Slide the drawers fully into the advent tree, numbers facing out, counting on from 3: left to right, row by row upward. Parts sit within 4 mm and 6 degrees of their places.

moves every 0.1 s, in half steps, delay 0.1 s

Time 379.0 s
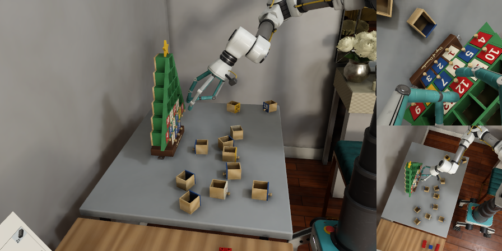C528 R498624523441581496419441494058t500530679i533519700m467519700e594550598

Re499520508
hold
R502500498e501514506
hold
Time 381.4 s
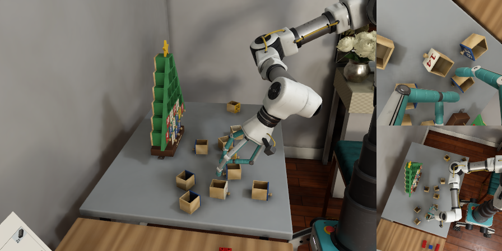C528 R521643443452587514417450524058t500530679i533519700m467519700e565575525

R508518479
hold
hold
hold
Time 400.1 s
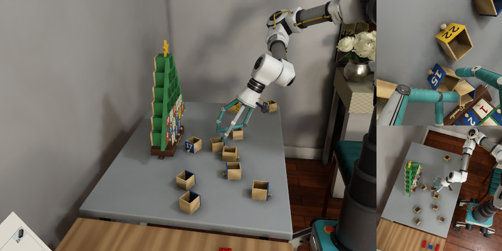C528 R526650508451587491415450485057t500530679i533519700m468519700e595567597

R502530498
hold
hold
hold
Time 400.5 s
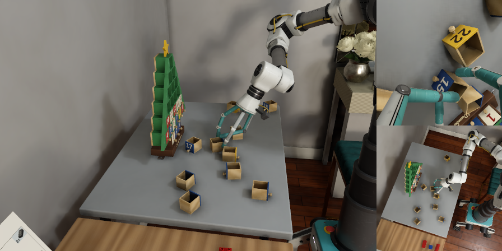C528 R526656508451587491415450484057t500530679i533519700m468519700e596570596

hold
Ri492495500m508496500
Ri494496501m506496501
Ri494496501m506496501
Ri493496500m507496500
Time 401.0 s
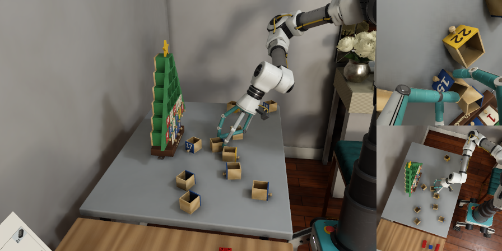C528 R526656508451587491415450484048t500530679i527515700m473515700e596570596

Ri492496500m508496500
Ri491496499m509496499
Ri491497499
Rm508498499
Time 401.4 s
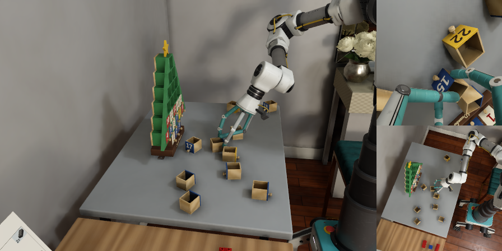C528 R526656508451587491415450484045t500530679i525513701m475513701e596570596

hold
hold
R502478498
R500456498e499472512
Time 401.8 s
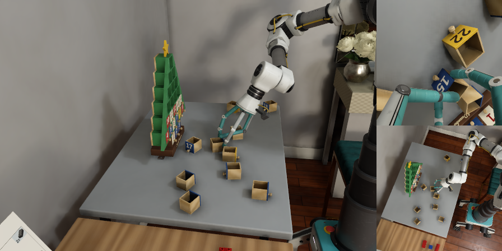C528 R526655508451587491415450484045t500530679i525513701m475513702e596570596

R496430496500504502500e493464509
R491412489499508506500e485460505
R474390479501514508500
R455370468501518512500
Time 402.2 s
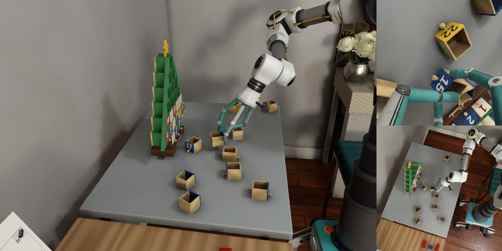C528 R526647508450586492415449486044t500530679i525512701m475512702e594566597

R432362457501520514500
R416366454501522514500e431450445
R395378458500522516500e431450439
R383396465500520516500e438454438
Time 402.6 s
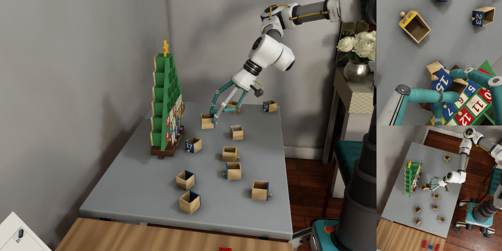C528 R515625503443582498418443495044t500530679i525512701m475512702e585559590

R389430480501518514500e455472450
R408464495501514512500e473488467
R442488503
R472496503499504506500
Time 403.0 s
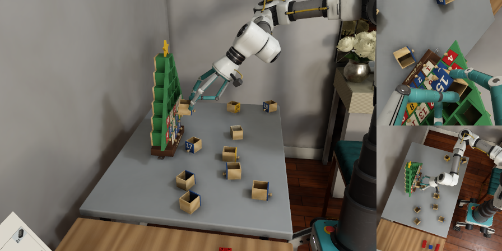C528 R497612499437578504422437503044t500530679i525512701m475512702e576553581

hold
hold
hold
R495506506500498502500
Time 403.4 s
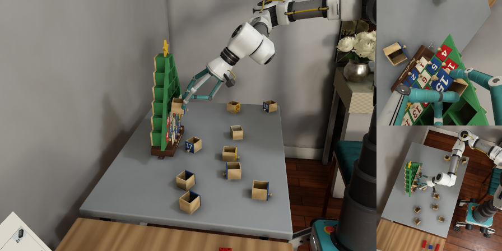C528 R493612500436576505424435505044t500530679i525512701m475512702e575553580

R489514513498498504500
R487516515
R491514511
R495508506
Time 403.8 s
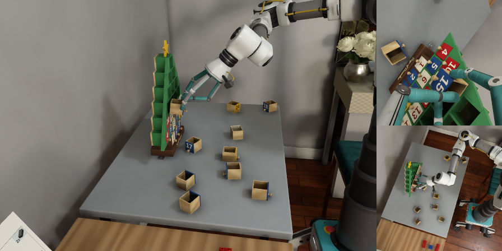C528 R491614502435576504425434505044t500530679i525512701m475512702e577555582

R498504504
R492498501500504496500
R486492499499508492500
R477484492498514484500
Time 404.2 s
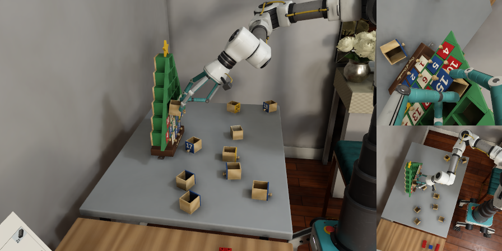C528 R490615503435576504424435505044t500530679i525512701m475512702e577555582

R469482489496520478500
R463482490496520478500
R463486492498516484500
R474490496
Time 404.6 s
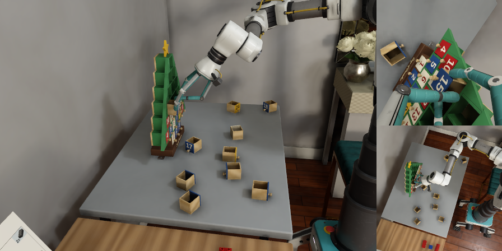C528 R485613502445583509418444515044t500530679i525511701m475512702e571551573

R488494497498504496500
hold
hold
hold
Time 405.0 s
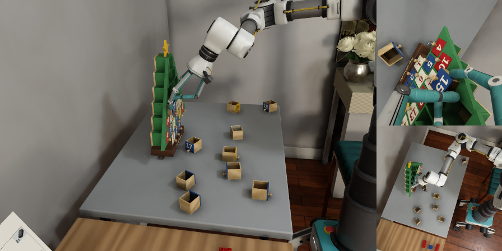C528 R482613502448585509417447517044t500530679i525511701m475512702e570551572

Ri508505500m492505500
hold
R502498498i509504500m491505500
Ri505503499m495503499
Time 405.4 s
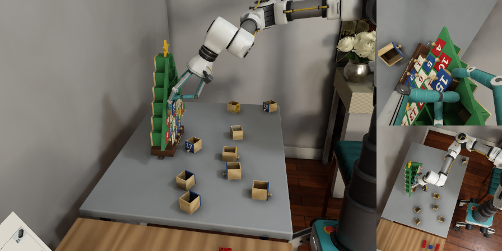C528 R482612502448585509417447517055t500530679i532516701m468517702e570551572

Ri501502499m499502499
Ri499502499m501501499
Ri498501499m502500499
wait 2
R527500494502490502500e510496519
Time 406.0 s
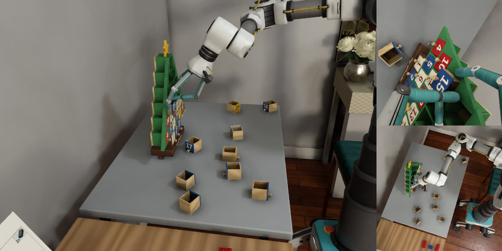C528 R482613502448585509417447517057t500530679i533519700m467519700e570551572

R549504489504480504500e521500536
R556504479503468508500e526502543
R543502470501464508500
R519502464501466508500
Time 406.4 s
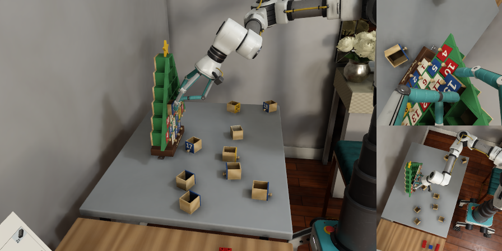C528 R489613500444583504417444507057t500530679i533519700m467519700e572551576

R499504466501472506500
R484504474
R475500488500492502500
R470498497
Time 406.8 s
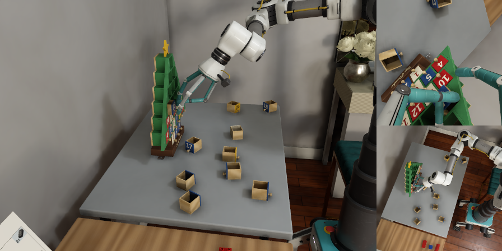C528 R488614495442581496419441495057t500530679i533519700m467519700e574552578

R470498501
R476498504
R484498502
hold
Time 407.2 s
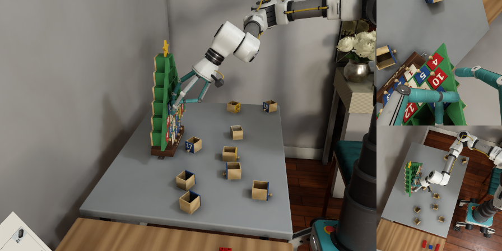C528 R483614495442581496419441494057t500530679i533519700m467519700e573552576

hold
hold
R518498484502492498500m499501499
R535502467503484494500m498502499
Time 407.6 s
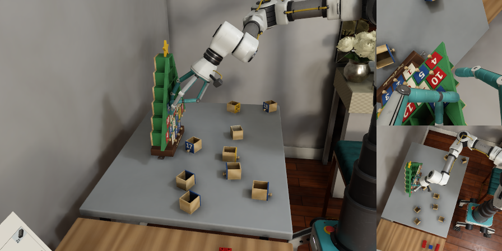C528 R483614495442581496419441494057t500530679i533519700m468518700e573552576

R549512432505472492500m499501500e491494487
R551526402505464490500e481498468
R545538380505458490500m501499500e473506449
R536546371505456490500m501499500e470514437
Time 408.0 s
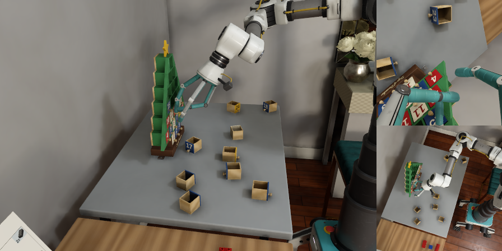C528 R490617484446584489419445480058t500530679i533519700m466520699e571551574

R529552368503454490500e469518429
R523558368503454492500e471522425
R516562369501454494500e473524421
R514566373500454496500
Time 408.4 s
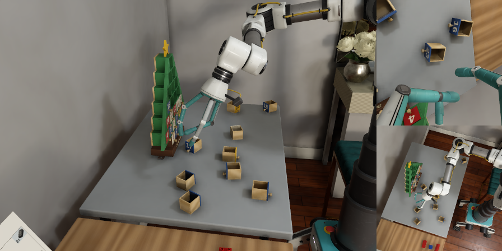C528 R495628459456587476425450456057t500530679i533519700m467519699e565555559

R510572376498454498500
R507576384498454500500
R505574408498460500500
R504566436498468502500
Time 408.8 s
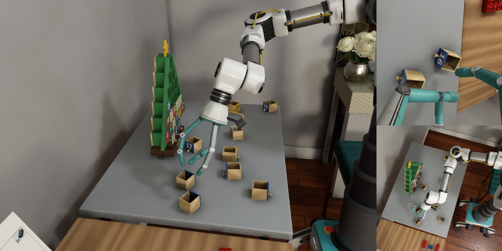C528 R497639441464587467437451440057t500530679i533519700m467519699e562559548

R503542466498480502500
R502520484
hold
hold
